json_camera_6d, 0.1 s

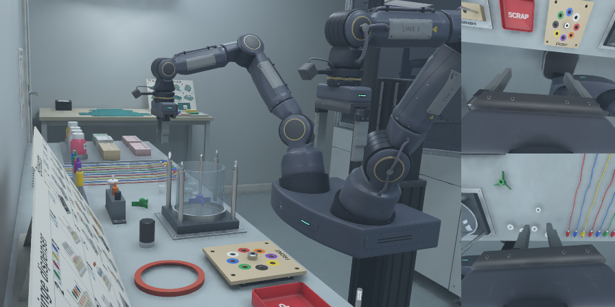R -220 -47 1471, -5 98 19, -46 -19 87, 34. L 206 -10 880, -5 98 20, -39 -20 90, 110. Base. Camera 432, 5 -98 -19
{"right": {"position": [-0.220, -0.047, 1.471], "rotation": [-0.885, 0.045, -0.464, -0.463, -0.194, 0.865], "gripper": 0.034}, "left": {"position": [0.206, -0.010, 0.880], "rotation": [-0.918, 0.034, -0.395, -0.393, -0.200, 0.898], "gripper": 0.110}, "base": [0.000, 0.000, 0.000]}

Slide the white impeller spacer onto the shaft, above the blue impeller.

{"right": {"position": [-0.220, -0.024, 1.476], "rotation": [-0.885, 0.044, -0.464, -0.463, -0.194, 0.865], "gripper": 0.034}, "left": {"position": [0.206, -0.010, 0.880], "rotation": [-0.918, 0.034, -0.395, -0.393, -0.199, 0.898], "gripper": 0.110}, "base": [0.000, 0.000, 0.000]}
